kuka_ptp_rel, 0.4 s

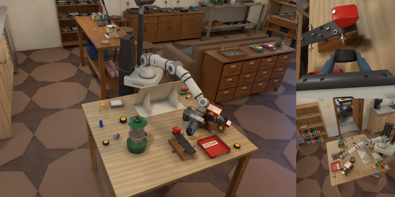R joints 39 73 43 138 -60 -53, 591 -592 84, -22 -57 -79, -61 71 -34, 56. Torso joints 533. Base. Camera 664 -1895 1148, -25 81 -54, 95 32 5

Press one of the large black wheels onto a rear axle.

PTP_REL {A1 0.62, A2 0.31, A3 -0.57, A4 0.21, A5 0.02, A6 -2.85}
GRIP(45.9)
